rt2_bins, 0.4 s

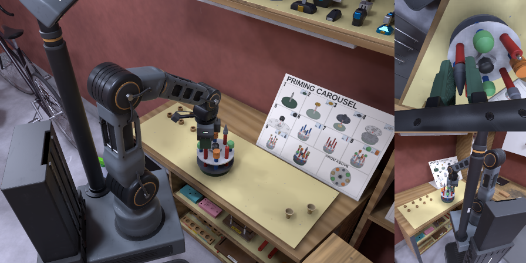R 319 153 155, 0 0 -100, 29 96 0, 17. Base. Camera 79 -675 922, 19 74 -64, 97 -26 -2

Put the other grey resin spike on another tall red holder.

0 128 128 123 128 128 128 236 128 128 128
